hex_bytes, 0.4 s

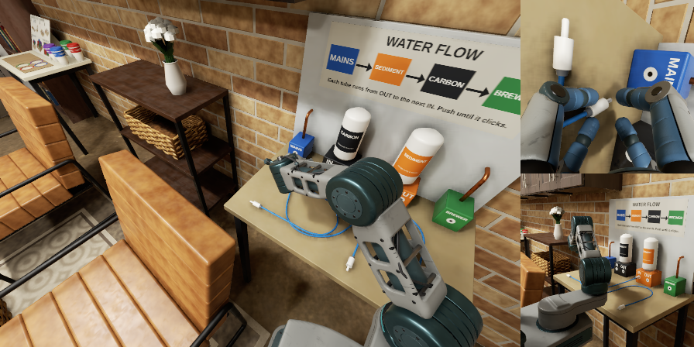R 152 625 628, 27 70 66, 84 -51 19, 38, tips 0 -28 158, 28 0 157, 0 28 157, -28 0 158. Base. Camera 657, 0 72 70, 100 0 0

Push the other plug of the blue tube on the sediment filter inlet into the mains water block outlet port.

7E07E582F800800800DBB8008438017C28008008007C2800847800801800800800
